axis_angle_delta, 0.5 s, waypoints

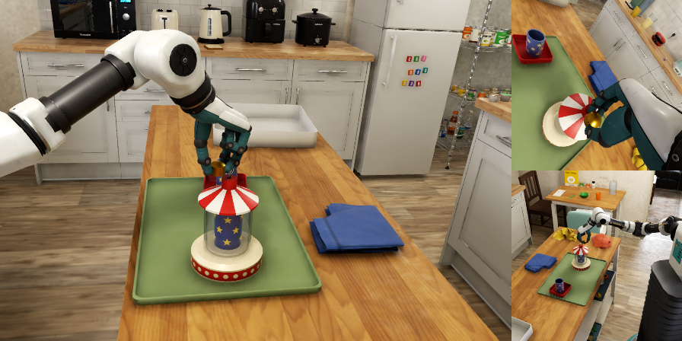R 498 -486 220, 0 0 -100, 100 1 0, 20, tips 15 24 124, 24 58 126, 6 59 125, -10 42 56, -22 42 51. Base. Camera 83 -1068 535, 59 69 -41, 77 -63 6

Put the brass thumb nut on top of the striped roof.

position: 2.9 0.1 -0.1; rotation: -0.02 -0.01 1.00 15.4; gripper: 0.6; thumb: 0.2 1.5 -0.3; index: -0.2 -0.8 -0.3; middle: 0.1 -0.5 -0.2; ring: 0.0 0.0 0.0; little: 0.0 0.0 0.0
base: 0.0 0.0 0.0
